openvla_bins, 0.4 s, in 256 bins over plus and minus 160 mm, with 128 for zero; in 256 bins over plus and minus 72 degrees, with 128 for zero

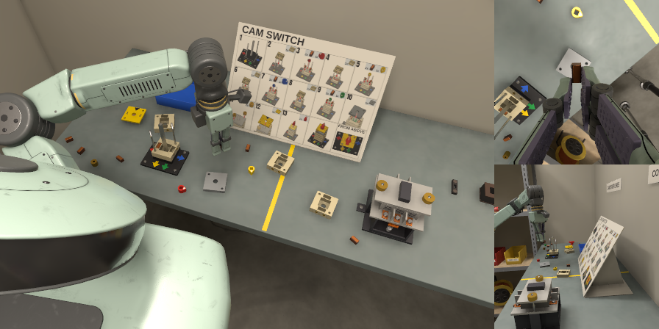R -67 -48 924, 3 57 82, 45 73 -52, 10. Base. Camera 885, 2 -59 -80

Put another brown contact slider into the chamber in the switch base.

57 88 130 130 93 81 18 128 128 128
